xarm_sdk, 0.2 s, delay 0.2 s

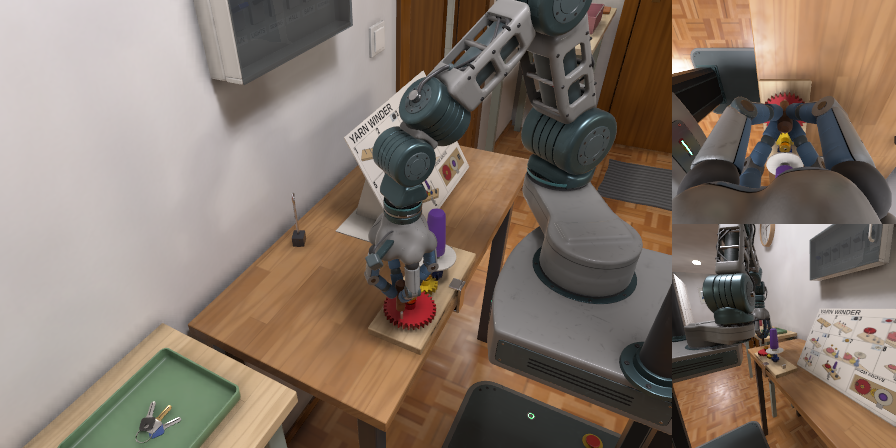R 323 140 885, 0 1 -100, 71 -71 0, 13, tips 0 -15 156, 17 0 156, 0 17 157, -16 0 156. Base. Camera 56 713 1500, 45 -66 -60, -85 -52 -7
arm.set_servo_cartesian([322.5, 139.7, 884.7, -179.7, -0.1, 45.0])
arm.set_gripper_position(69)
arm.move_thumb(0.0, -15.1, 156.3)
arm.move_index(16.7, 0.0, 156.4)
arm.move_middle(0.0, 16.9, 156.7)
arm.move_ring(-15.6, 0.0, 156.3)
base.move(0.0, 0.0, 0.0)

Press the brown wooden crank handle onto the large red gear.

arm.set_servo_cartesian([323.4, 132.0, 877.8, -179.9, 0.2, 45.0])
arm.set_gripper_position(0)
arm.move_thumb(0.0, -1.7, 149.0)
arm.move_index(-3.9, 0.0, 144.5)
arm.move_middle(0.0, -4.8, 144.3)
arm.move_ring(4.1, 0.0, 145.0)
